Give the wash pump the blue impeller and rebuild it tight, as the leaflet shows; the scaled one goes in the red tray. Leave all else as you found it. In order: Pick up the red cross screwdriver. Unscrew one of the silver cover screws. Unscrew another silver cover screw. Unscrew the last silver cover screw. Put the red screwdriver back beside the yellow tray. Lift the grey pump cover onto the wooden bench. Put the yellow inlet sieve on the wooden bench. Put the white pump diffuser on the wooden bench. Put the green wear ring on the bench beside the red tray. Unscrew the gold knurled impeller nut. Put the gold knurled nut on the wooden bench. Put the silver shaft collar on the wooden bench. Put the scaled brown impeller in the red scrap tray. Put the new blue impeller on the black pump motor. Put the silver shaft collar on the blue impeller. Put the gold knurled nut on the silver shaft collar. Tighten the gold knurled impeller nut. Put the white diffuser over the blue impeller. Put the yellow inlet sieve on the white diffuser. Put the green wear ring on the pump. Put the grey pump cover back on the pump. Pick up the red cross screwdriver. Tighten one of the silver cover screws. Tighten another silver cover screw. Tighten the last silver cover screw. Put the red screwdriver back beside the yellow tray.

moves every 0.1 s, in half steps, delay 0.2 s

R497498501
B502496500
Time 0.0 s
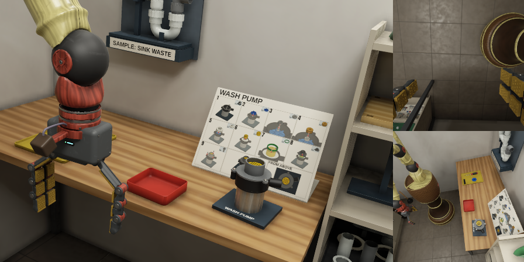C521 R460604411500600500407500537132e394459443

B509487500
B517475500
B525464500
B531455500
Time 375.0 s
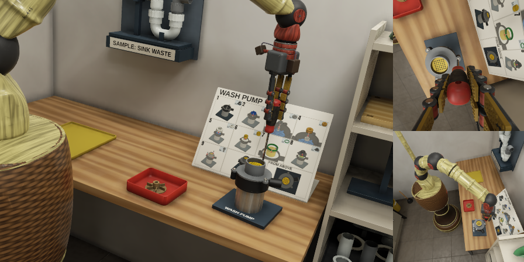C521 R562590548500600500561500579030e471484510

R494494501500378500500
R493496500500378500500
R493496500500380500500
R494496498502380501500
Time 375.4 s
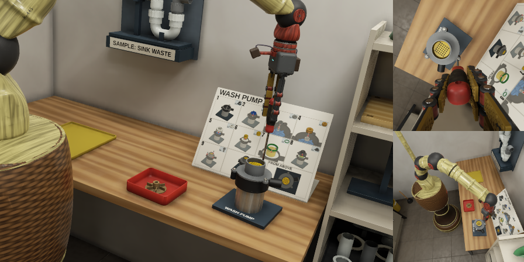C521 R562590549500600500479500598030e471484511

R494494498502380501500
R495496497500380500500
R495496497501378498500
R494496498501378498500
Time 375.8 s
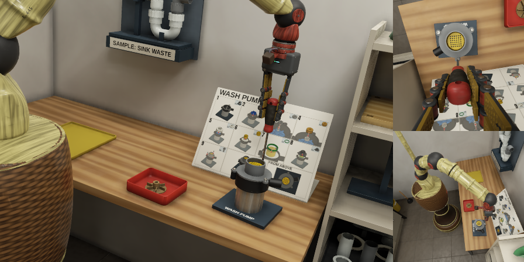C521 R561590548500600500412500547030e470483511

R495494497500380500500
R495494497500380500500
R496496495502380501500
R496496495502380501500
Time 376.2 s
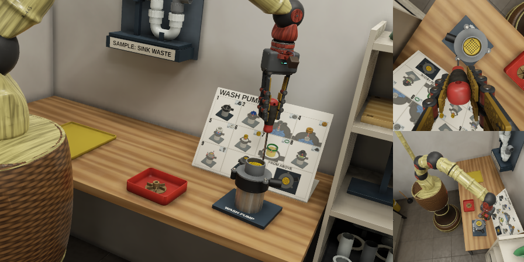C521 R561590548500600500407500463030e470482510

R499494494500378500500
R498496496501386498500
R497502498500428500500
R497508498500480500500
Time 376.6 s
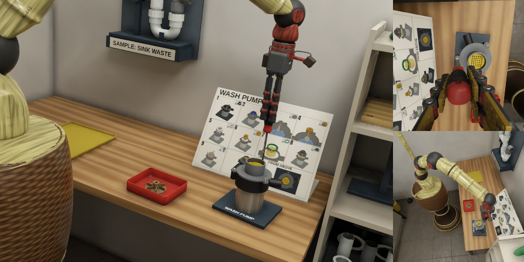C521 R561590547500600500468500405030e470483510

R497506498500542500500
R496502499500592500500
R496502499500618500500
R496502502500622500500
